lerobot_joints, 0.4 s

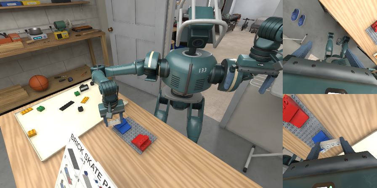R joints 77 69 -64 113 -89 105 8, 399 -330 90, 0 -1 -100, 57 -82 0, 63. L joints -19 135 62 111 -37 100 -121, 296 192 321, 0 0 -100, 0 -100 0, 110. Torso joints 269. Base. Camera 825 -71 626, -77 -21 -60, -26 97 0
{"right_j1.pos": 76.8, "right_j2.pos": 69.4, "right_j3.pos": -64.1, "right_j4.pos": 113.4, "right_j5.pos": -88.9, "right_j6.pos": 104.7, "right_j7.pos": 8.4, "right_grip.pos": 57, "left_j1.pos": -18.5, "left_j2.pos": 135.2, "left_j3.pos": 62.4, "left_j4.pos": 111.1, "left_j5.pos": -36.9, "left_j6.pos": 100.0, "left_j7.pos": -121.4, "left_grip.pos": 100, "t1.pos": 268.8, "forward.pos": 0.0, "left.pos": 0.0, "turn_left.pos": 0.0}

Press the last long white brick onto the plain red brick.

{"right_j1.pos": 82.1, "right_j2.pos": 52.9, "right_j3.pos": -70.3, "right_j4.pos": 110.9, "right_j5.pos": -89.8, "right_j6.pos": 104.8, "right_j7.pos": 8.9, "right_grip.pos": 48, "left_j1.pos": -18.6, "left_j2.pos": 135.0, "left_j3.pos": 62.2, "left_j4.pos": 111.6, "left_j5.pos": -37.1, "left_j6.pos": 99.6, "left_j7.pos": -121.3, "left_grip.pos": 100, "t1.pos": 271.4, "forward.pos": 0.1, "left.pos": 0.1, "turn_left.pos": 0.0}
